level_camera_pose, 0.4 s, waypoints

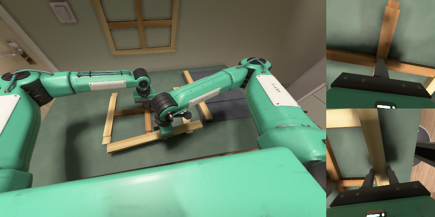R 3 485 222, 0 100 1, 27 1 -96, 37. L -97 515 403, 0 100 0, 99 0 16, 0. Base. Head -9 53. Camera 1345, 0 80 61, 100 0 0
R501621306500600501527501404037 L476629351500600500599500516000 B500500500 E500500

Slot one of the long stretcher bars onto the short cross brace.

R490630297500600502513502401000 L475634351500600499599500516000
